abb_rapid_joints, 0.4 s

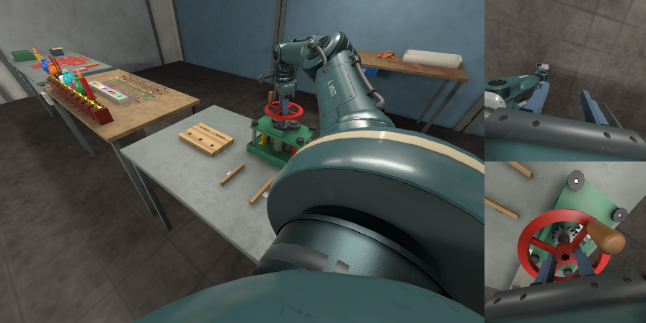R joints -60 120 15 32 132 -80 -85, 389 -724 1036, -9 -9 -99, 70 -72 0, 35. L joints 86 88 -56 124 107 -115 -49, 299 381 1149, 0 1 -100, 100 2 0, 60. Torso joints 444. Base. Head -52 41. Camera 82 -66 1380, 47 -59 -66, -78 -62 0
T_ROB_R: MoveAbsJ [-60.1,119.8,15.1,32.3,131.8,-80.4,-85.3], vmax, fine, tool0;
T_ROB_R: g_MoveTo 34.7;
T_ROB_L: MoveAbsJ [85.9,87.7,-56.4,123.9,107.0,-114.9,-49.1], vmax, fine, tool0;
T_ROB_L: g_MoveTo 60.3;
Set_torso [444.1];
Set_base [0.0,0.0,0.0];
Set_head [-51.6,41.3];

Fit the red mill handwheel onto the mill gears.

T_ROB_R: MoveAbsJ [-61.1,119.5,15.6,32.9,131.9,-79.2,-84.9], vmax, fine, tool0;
T_ROB_R: g_MoveTo 0.0;
T_ROB_L: MoveAbsJ [85.9,87.8,-56.4,123.9,107.0,-114.8,-49.2], vmax, fine, tool0;
